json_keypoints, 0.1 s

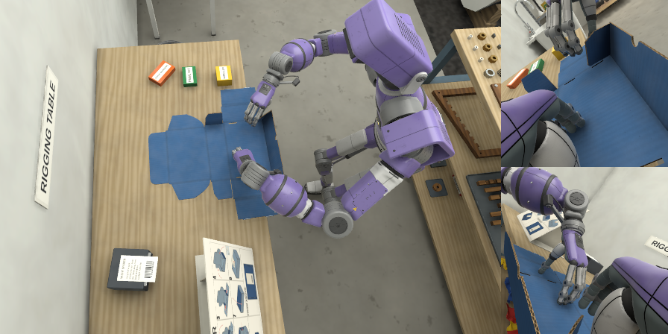R 468 -82 930, 29 39 -87, 53 70 48, 41, tips 13 18 125, 21 74 125, 4 74 125, -12 75 122. L 525 84 876, 2 -3 -100, -18 98 -3, 95, tips 15 9 124, 21 -101 125, 4 -102 125, -12 -102 122. Base. Camera 647 597 2108, -10 -38 -92, -99 12 6
{"right": {"points": [432.7, -128.6, 1035.2, 451.9, -103.6, 915.5, 483.9, -61.0, 945.0], "thumb": [13.1, 18.2, 124.6], "index": [20.9, 74.2, 125.3], "middle": [4.2, 74.0, 125.2], "ring": [-12.3, 74.6, 121.7]}, "left": {"points": [522.9, 87.4, 995.7, 514.5, 140.9, 874.2, 535.1, 27.8, 877.4], "thumb": [15.0, 8.6, 123.5], "index": [20.9, -101.2, 125.3], "middle": [3.9, -101.7, 125.4], "ring": [-12.5, -101.7, 121.7]}, "base": [0.0, 0.0, 0.000]}

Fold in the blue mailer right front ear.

{"right": {"points": [417.6, -100.3, 1025.9, 429.9, -80.9, 904.6, 459.7, -36.9, 928.7], "thumb": [15.1, 21.2, 123.6], "index": [20.9, 74.1, 125.3], "middle": [4.1, 74.2, 125.2], "ring": [-12.4, 75.4, 121.7]}, "left": {"points": [522.6, 87.2, 982.6, 514.1, 135.2, 862.1, 531.1, 36.7, 863.1], "thumb": [11.0, 1.6, 124.5], "middle": [5.9, -96.9, 127.1], "ring": [-12.4, -101.3, 121.6]}, "base": [-0.1, 0.0, 0.000]}
